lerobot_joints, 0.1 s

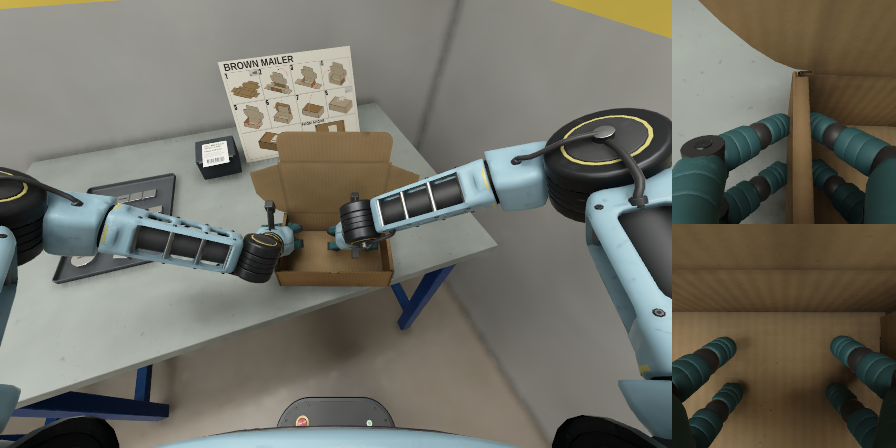R joints 98 14 -128 99 -119 53 10, 506 -39 876, 44 1 -90, 1 -100 -1, 62, tips 19 -39 131, 19 39 131, -19 38 131, -19 -38 132. L joints 91 36 -127 116 -161 64 23, 518 137 892, 73 0 -68, 2 -100 1, 5, tips 20 19 129, 19 -2 129, -19 -3 127, -19 24 130. Torso joints 741. Base. Head 0 52. Camera 127 2 1435, 61 0 -79, 0 -100 0
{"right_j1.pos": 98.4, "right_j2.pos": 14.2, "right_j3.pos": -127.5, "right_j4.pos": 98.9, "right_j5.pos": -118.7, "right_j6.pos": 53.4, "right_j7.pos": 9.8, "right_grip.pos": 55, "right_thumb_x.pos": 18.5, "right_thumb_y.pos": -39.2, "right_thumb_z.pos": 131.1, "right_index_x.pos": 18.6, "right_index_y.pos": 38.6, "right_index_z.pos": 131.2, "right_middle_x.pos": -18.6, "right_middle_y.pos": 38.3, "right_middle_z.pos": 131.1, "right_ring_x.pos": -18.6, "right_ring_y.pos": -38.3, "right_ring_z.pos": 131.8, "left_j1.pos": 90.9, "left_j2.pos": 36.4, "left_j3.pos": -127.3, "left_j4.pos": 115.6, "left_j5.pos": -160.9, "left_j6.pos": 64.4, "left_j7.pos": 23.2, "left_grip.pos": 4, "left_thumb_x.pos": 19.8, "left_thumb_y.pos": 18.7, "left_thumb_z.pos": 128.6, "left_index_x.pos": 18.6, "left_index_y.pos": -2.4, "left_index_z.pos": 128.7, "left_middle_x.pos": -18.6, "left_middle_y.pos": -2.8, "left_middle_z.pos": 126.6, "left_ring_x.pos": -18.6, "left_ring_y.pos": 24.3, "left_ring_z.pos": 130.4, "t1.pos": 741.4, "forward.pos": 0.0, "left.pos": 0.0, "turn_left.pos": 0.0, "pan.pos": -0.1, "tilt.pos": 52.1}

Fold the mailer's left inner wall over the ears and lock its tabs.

{"right_j1.pos": 97.5, "right_j2.pos": 13.8, "right_j3.pos": -128.0, "right_j4.pos": 98.0, "right_j5.pos": -119.5, "right_j6.pos": 53.0, "right_j7.pos": 10.2, "right_grip.pos": 55, "right_thumb_x.pos": 18.5, "right_thumb_y.pos": -39.4, "right_thumb_z.pos": 131.3, "right_index_x.pos": 18.6, "right_index_y.pos": 38.0, "right_index_z.pos": 131.3, "right_middle_x.pos": -18.6, "right_middle_y.pos": 41.6, "right_middle_z.pos": 131.7, "right_ring_x.pos": -18.6, "right_ring_y.pos": -49.2, "right_ring_z.pos": 132.0, "left_j1.pos": 97.1, "left_j2.pos": 27.8, "left_j3.pos": -138.6, "left_j4.pos": 115.3, "left_j5.pos": -164.4, "left_j6.pos": 64.8, "left_j7.pos": 37.5, "left_grip.pos": 0, "left_thumb_x.pos": 19.3, "left_thumb_y.pos": 11.8, "left_thumb_z.pos": 126.7, "left_index_x.pos": 17.6, "left_index_y.pos": 6.5, "left_index_z.pos": 123.8, "left_middle_x.pos": -20.1, "left_middle_y.pos": 9.1, "left_middle_z.pos": 120.1, "left_ring_x.pos": -18.6, "left_ring_y.pos": 24.4, "left_ring_z.pos": 130.7, "t1.pos": 740.7, "forward.pos": -0.1, "left.pos": -0.1, "turn_left.pos": 0.0, "pan.pos": 0.0, "tilt.pos": 52.1}
